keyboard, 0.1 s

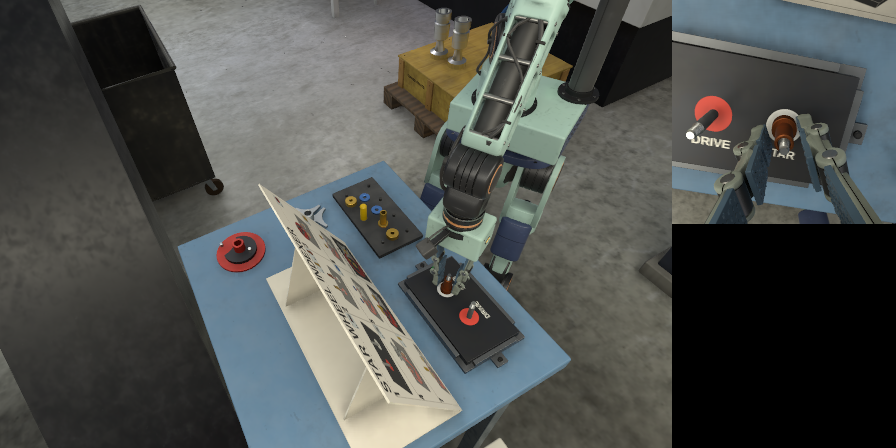R 167 715 464, 0 100 0, -80 0 59, 27. Base. Camera 1655, -5 76 65, 100 7 0

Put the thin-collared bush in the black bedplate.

> r10 z3
